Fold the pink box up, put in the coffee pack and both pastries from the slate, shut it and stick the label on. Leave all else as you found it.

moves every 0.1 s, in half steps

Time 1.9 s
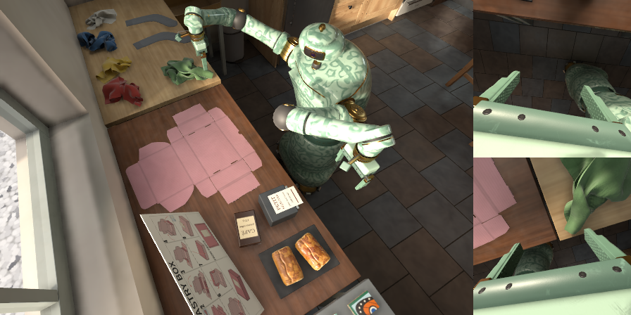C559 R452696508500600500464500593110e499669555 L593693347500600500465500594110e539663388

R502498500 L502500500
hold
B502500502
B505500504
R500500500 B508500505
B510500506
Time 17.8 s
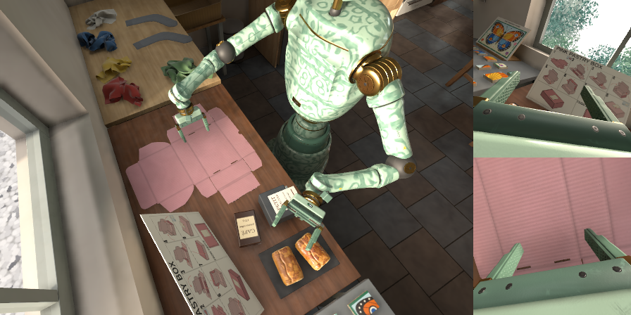C559 R447728417518594471414500448110e483668489 L534688291443491419420485558110e637686350

hold
hold
hold
L502498500
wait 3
L498498502
L493498509500504500500
L484500518498508500500
L473502531496514500500e497510508
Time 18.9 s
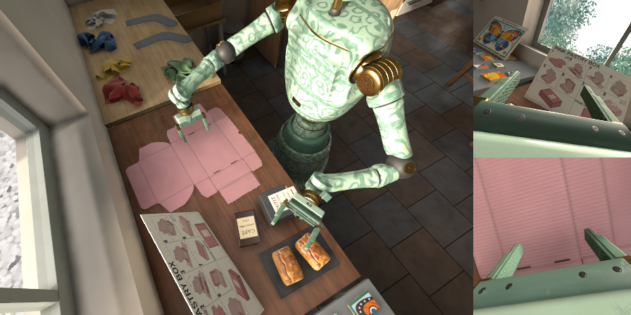C559 R447728417518594471414500448110e483668489 L533688293440491420422485560110e636686350

L463504544496522500500e495516511
L452504560494528501500e493516513
L444506575494534501500e492518515
L437506589494540501500e488522517
L433512608494546499500e486526520
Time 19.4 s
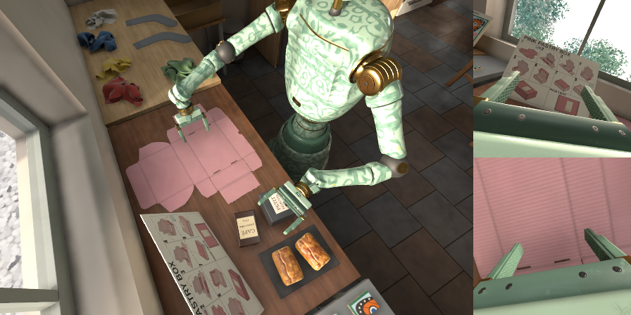C559 R447728417518594471414500448110e483668488 L520689309422487439440488579110e634691353

L430522628494550497500e483530526
L430532650494554497500e480540536
L434544672496556498500e475554551
L439556696500556500500e470574574
L507498475513490505500 B500500500
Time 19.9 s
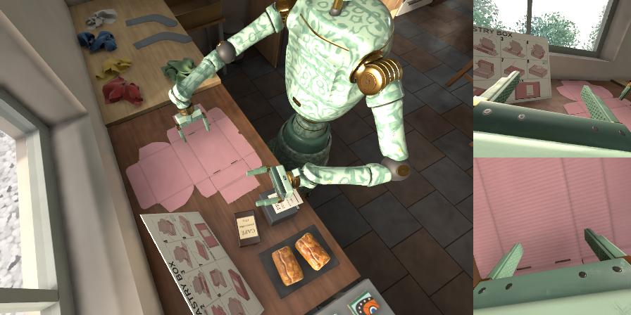C559 R447728418518594471414500448110e483668488 L506691334403495477477510597110e631686347

L510490477 B500500501
hold
hold
L498492504501494512500
L501474508
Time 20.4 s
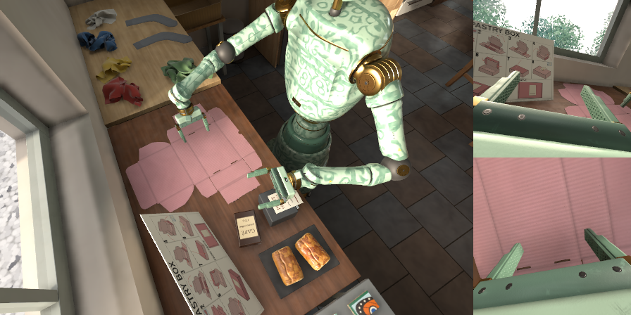C559 R447728417518594471414500448110e483668489 L507690331404493473473502596110e632688349

L504444518
L502428538
L495438561
L488454572
L486466572e470512501
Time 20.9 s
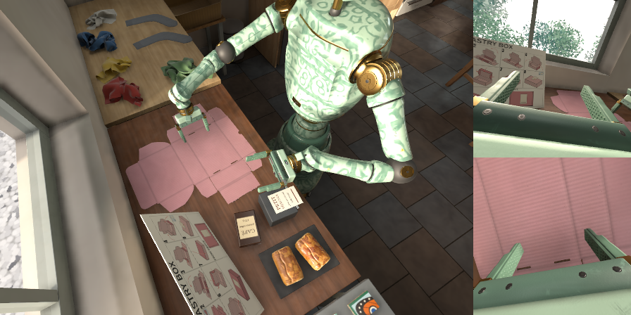C559 R447728417518594471415500448110e483668488 L506676342405491471471501596110e630680343

L487476562e471520507
L489484549e475518507
L494490533e482512504
L498494516e492504503
Le498500500
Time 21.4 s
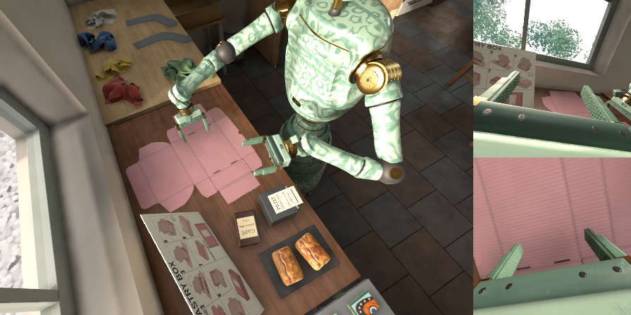C559 R447728417518594471415500448110e483668488 L504673353405491471471501596110e624684344

hold
hold
hold
hold
L499498506500502500500
L494494517500508504500
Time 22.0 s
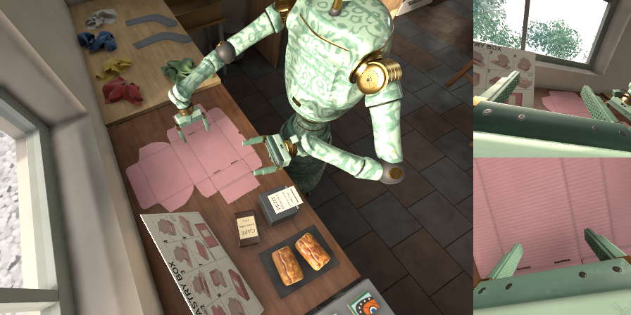C559 R447728417518594471415500448110e483668488 L504672354404491472472501596110e624684344

L490486535501516508500
L486482556503526512500
L484478578504534514500e484508504
L485478598504544516500e480508502
L489480618504552514500e478508504
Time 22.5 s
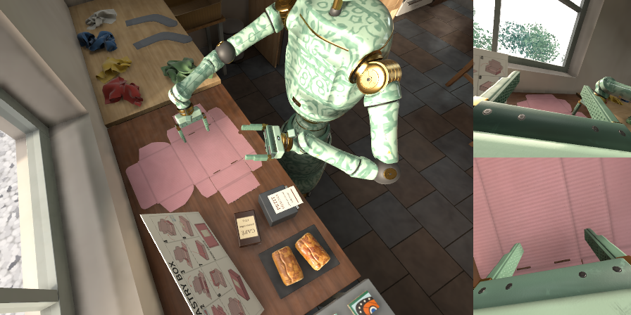C559 R447728417518594471414500448110e483668488 L500668370402481496497497600110e621686345

L497488635501560510500e475510507
L508498648500568504500e471512507
L519516657498572496500e469512507
L533532655493574487500e467510508
L545552650485572477500e465510510
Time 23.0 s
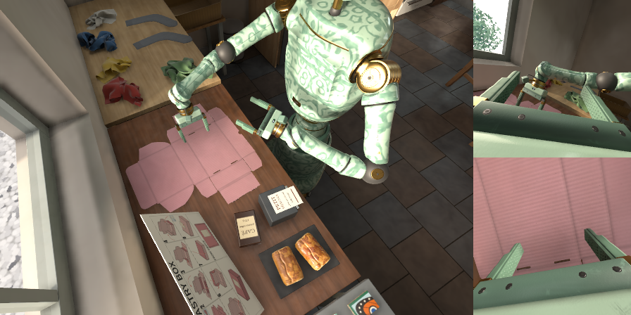C559 R447728417518594471415500448110e483668488 L503670407416481551553497585110e613689347

L556568641481570470500e461510508
L561586620474564463500e461508508
L565598596467556459500e461506508
L562606572461546456500e460502506
L557606546457534456500e460500506
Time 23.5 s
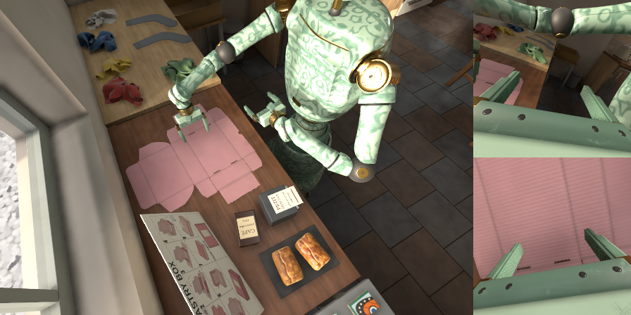C559 R447728417518594471414500448110e483668488 L518693436454520586586488549110e604691350

L549600525453526461500e464500506
L541592506454518467500e466500506
L529578493459510472500e470498505
L523564485463506478500e474498505
L516546484470504483500e478498504
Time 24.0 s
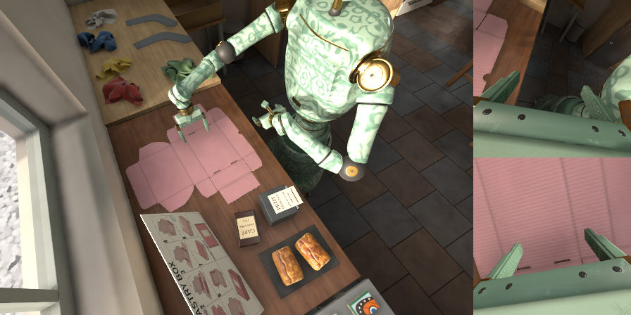C559 R447728417518594471414500448110e483668488 L527715437477561576588479543110e596692351

L511532487477500488500e482498504
L505520491485500492500e488498503
Le494498501
hold
hold
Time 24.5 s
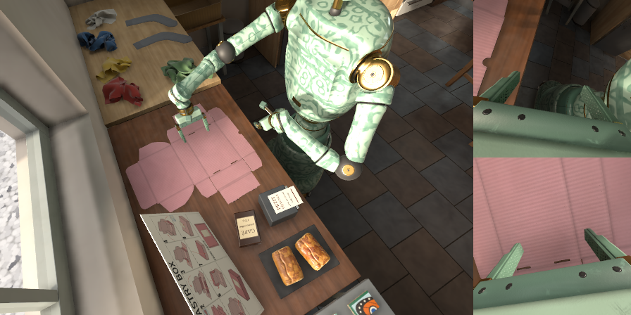C559 R447728417518594471415500448110e483668488 L529720435481570568587479545110e594691352

hold
R498510502 L488506485474498503500
R498520504500500500480 L474514469448496506490
R498528502 L468520461438494507500
R498528500 L468522461438494507481
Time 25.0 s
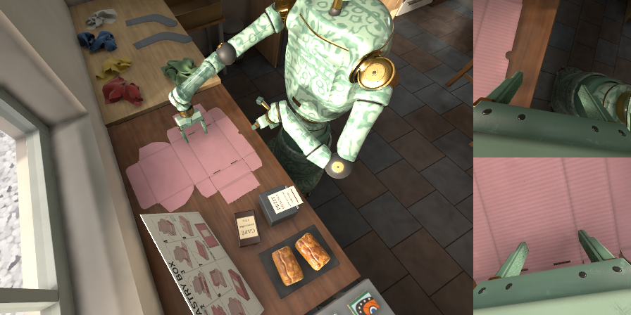C559 R446733418518594471415500448090e484669487 L523723429477588540586499552090e584688352

R500516500 L470526465438494507500
R502506502 L474534467436494507490
L479542474436494507500e435500551
L484546482440494507500
R500498500 L493546489458496505500
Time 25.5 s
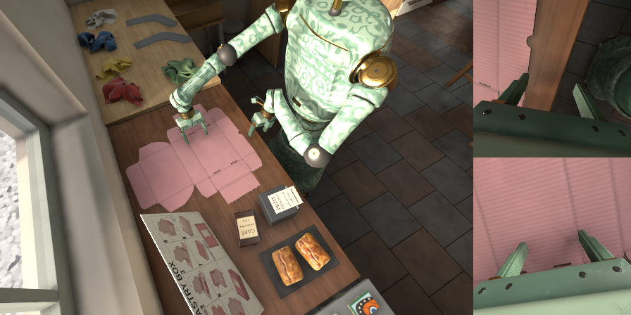C559 R446734418518594471415500448090e485670486 L517733422470595489582532548080e567685362

L497544494478500502500
L502528500
L502510502498500500500
hold
hold
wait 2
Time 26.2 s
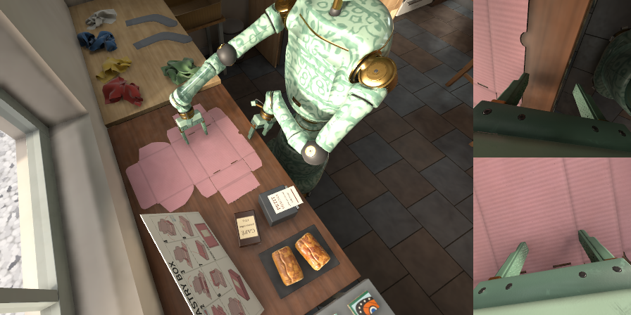C559 R446734418518594471415500448090e485670486 L517738421470594483582535546080e566687366

R502504496
R501508492498500500460
R501506492500500500460
R502502498500498500474
hold
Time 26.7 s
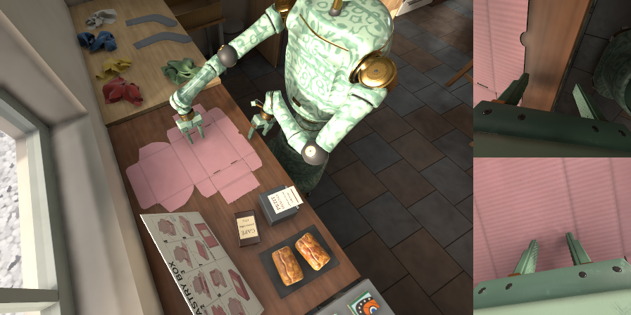C559 R446736416518594471415500447047e486670484 L517738421470594483582535546080e566687366

hold
hold
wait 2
R500504500
R502512498
R504516496
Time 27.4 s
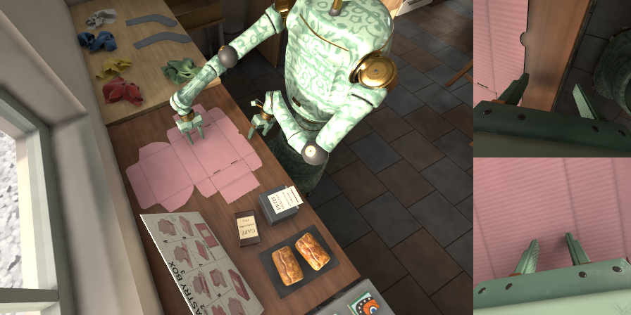C559 R446737416518594471415500447048e486670483 L517738421470594483582535546080e566687366

R504516496
R504520496
R506522495
R518522500
R541524510500502500500
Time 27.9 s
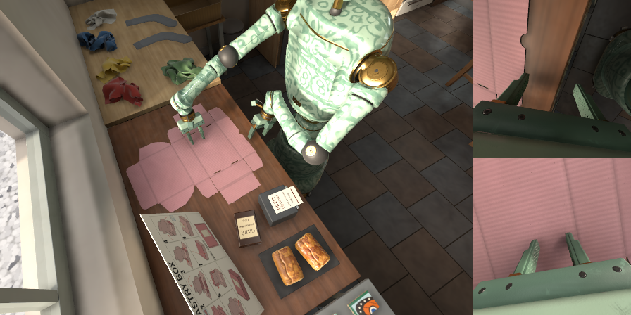C559 R447737416518594471415500447047e486670483 L517738421470594483582535546080e566687366

R561522522
R570522531
R570522533500500500500
R568524531
R564524529 L500500500
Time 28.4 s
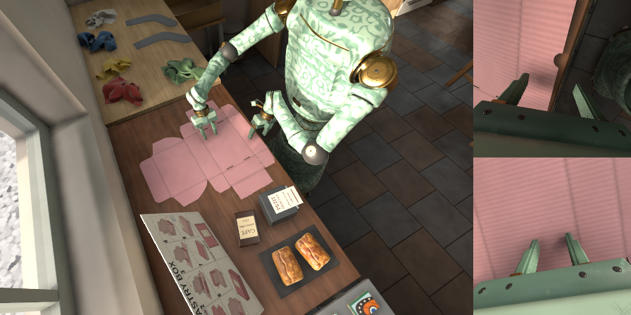C559 R463737422517594470414499449046e486678502 L517738421470594483582535546080e566687366

R555524524
R540524518502500500500
R523524512
hold
hold
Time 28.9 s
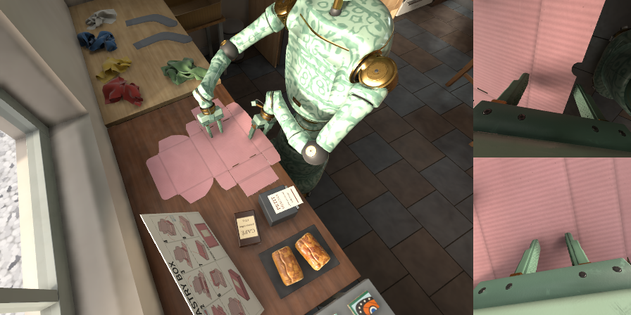C559 R469737425517594470414500449045e486680508 L517738421470594483582535546080e566688366

L493496487500498500500
L485490477500496500500
R509526505 L488480481
L491468489
L483454488
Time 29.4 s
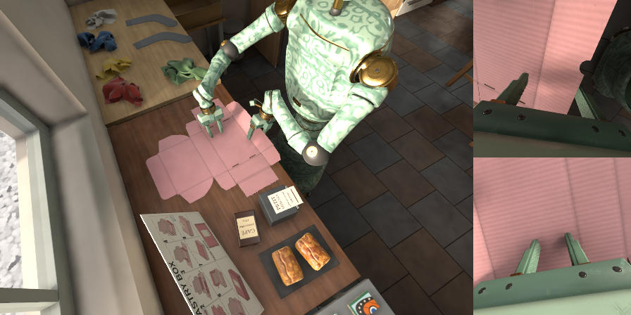C559 R469737425517594470414500449045e486680508 L516734418470594483581534547082e566685364

R508528503 L472442483
L459440476
L447446472
L440458466
L440472464
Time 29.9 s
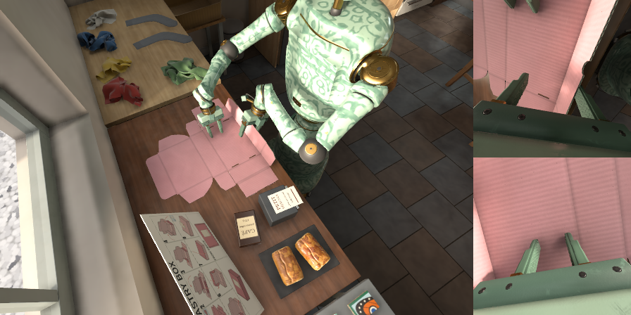C559 R469737425517594470414500449045e486680508 L505720412471594483581534547081e560677361

L440490464
L440506464
L444524466
L450536469
L463540476
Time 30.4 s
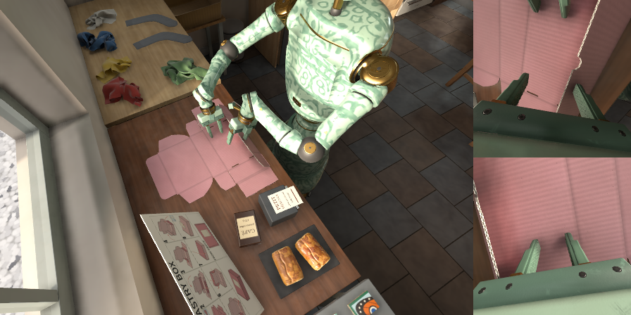C559 R469737425517594470414500449045e486680508 L492724405471594484581533548081e559676362

L474540483
L480540486
L482542486
R508530503 L485538488
hold
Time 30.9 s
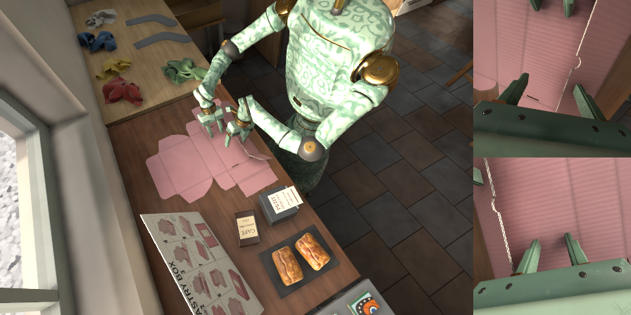C559 R469737425517594470414499449044e487680508 L491727404473595485582531548081e559677364

hold
hold
hold
hold
hold
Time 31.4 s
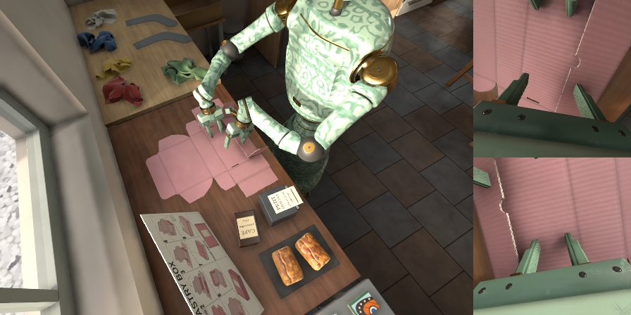C559 R469737425517594470414499449045e486680508 L490729404472595484582532547080e559678364

hold
hold
L493516495
hold
hold
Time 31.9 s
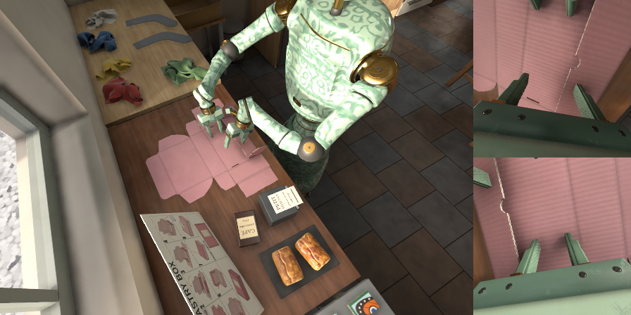C559 R469737425517594470414499449045e486680508 L490729404472595484582533547080e559678364

hold
L493518493
hold
hold
hold
L495514494
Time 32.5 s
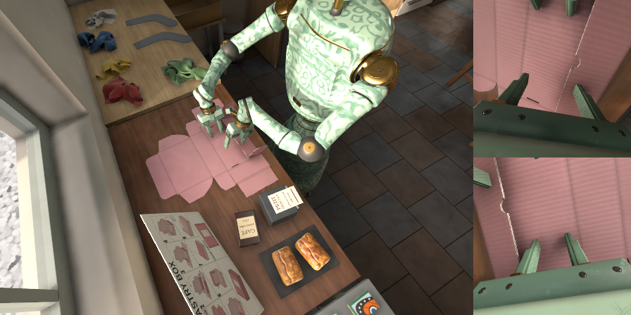C559 R469737425517594470414499449045e487680508 L490729404472595484582532547080e559678364

L502496498498500500500
L513476505502500496500
L536462512505500491500
L560464520508500485490
L579486526512500479500
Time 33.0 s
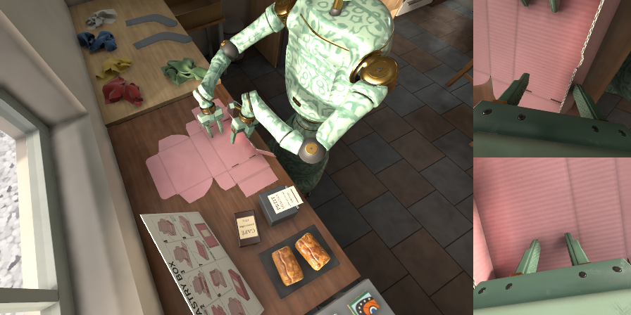C559 R469737425517594470414500449045e486680508 L500722407480597489584523549069e559675361

L583504527512500477500
L556508518506500485500
L523506508503500494500
hold
L500502500500500498486
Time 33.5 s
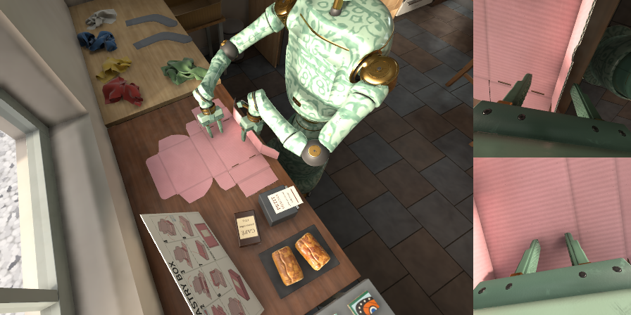C559 R469737425517594470414500449045e486680508 L509723410489599494586513550070e561675358

L500500500
hold
hold
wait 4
L496504498
hold
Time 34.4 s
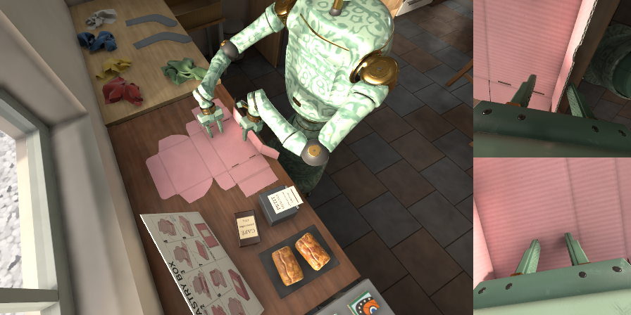C559 R469737425517594470414500449045e486680508 L509723410489599493586513550056e561675358

hold
hold
L511526505505502493500
L519550508507502487468e519534510
L515550504505502489500
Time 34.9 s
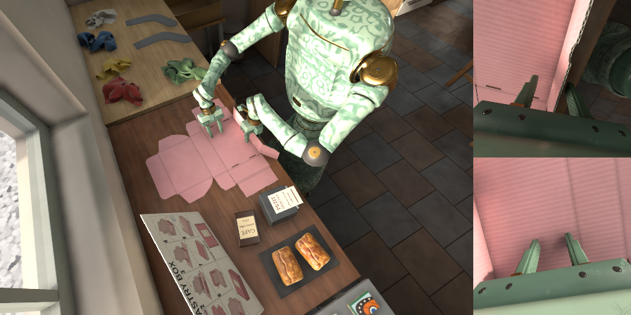C559 R469737425517594470414500449045e486680508 L511730411494600496587507549033e563678359

R509522507500500500506 L506536501502502496460
R512490521502500502500 L500520500502500500477
R518452536504500504506
R523420544507500507500
R532420555513502511503
